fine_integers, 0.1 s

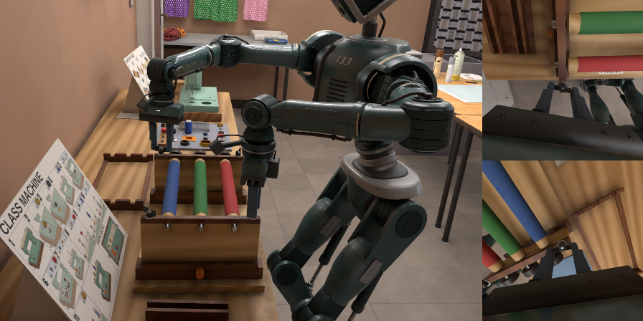R 569 -68 186, 1 1 -100, 91 -41 0, 33. L 413 325 186, 1 0 -100, -40 -92 0, 33. Base. Camera 679 1200 651, -24 -90 -37, -97 24 5
56940,-6821,18592,-26367,-17019,-181,3270,41269,32485,18644,30761,-6340,103,3269,0,0,0

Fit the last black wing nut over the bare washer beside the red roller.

56857,-6753,18392,-29986,-9364,-188,1,41403,32494,18543,27864,-14286,34,30,6,0,1
